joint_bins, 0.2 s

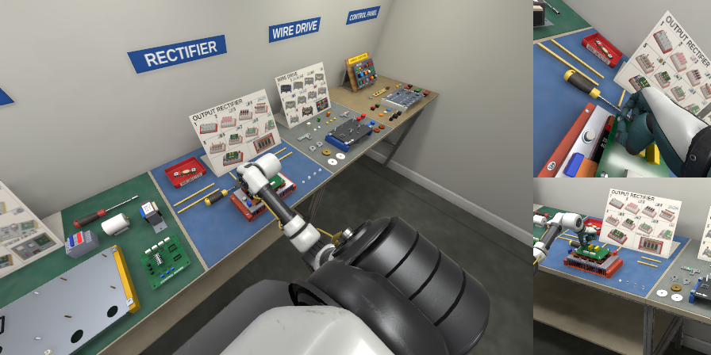R joints 9 18 103 16 -69 4, 504 -318 82, 9 1 -100, 100 0 9, 0, tips 17 35 106, 19 57 108, 6 44 68, -10 41 61, -22 40 55. Torso joints 447. Base. Head -40 48. Camera 51 -55 699, 51 -43 -74, -64 -77 0

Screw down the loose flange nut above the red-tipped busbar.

133 99 118 54 118 190 0 128 128 128 128 128 128 128 128 128 128 128 128 128 128 128 128 128 128 128 128 128
